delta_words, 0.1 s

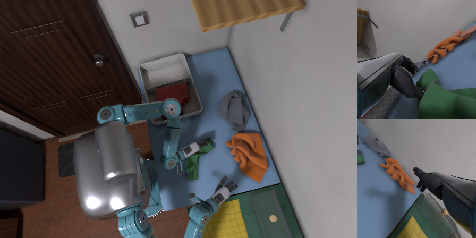R 150 1140 65, 31 93 21, 77 -38 51, 0, tips 64 96 80, 23 81 105, 5 85 111. L 40 1198 303, 49 81 32, -68 59 -43, 55, tips 15 -12 124, 21 -82 125, 4 -82 125. Base. Camera 2044, -7 93 37, 100 7 0

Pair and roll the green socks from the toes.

R right 0t500500500i500500500m500500500 L right 1 up 1 tipnear 1 tipleft 1t500500500i500500500m500500500 B500500500
